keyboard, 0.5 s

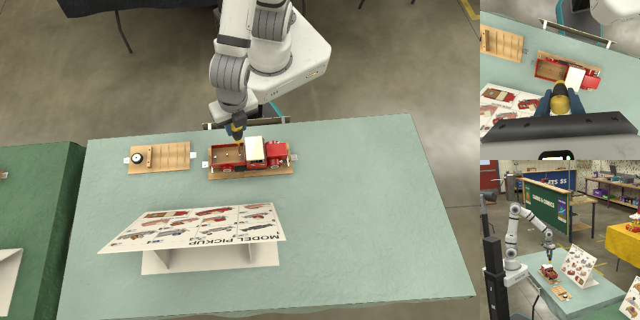R -49 660 381, -1 100 -1, 91 1 40, 31. Base. Camera 892, -5 92 40, 100 6 0

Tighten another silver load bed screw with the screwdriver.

> a1 f1 s1 q60 x9
